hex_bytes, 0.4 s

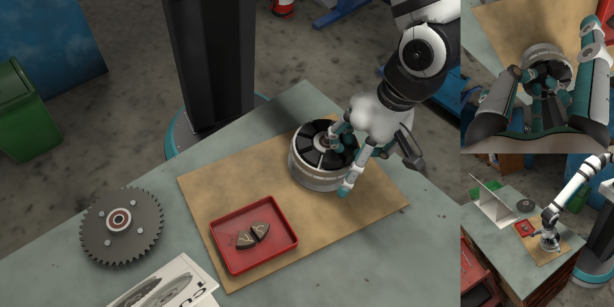R 207 556 376, -17 98 6, -76 -16 63, 21, tips 0 -12 145, 95 -31 142, 15 19 147, -12 15 146, -101 -33 139. Base. Camera 674, -4 83 55, 100 4 0

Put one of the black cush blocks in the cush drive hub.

8067DD876800800800F608008008007F780A8087FF7F380080080080082080A815800800800
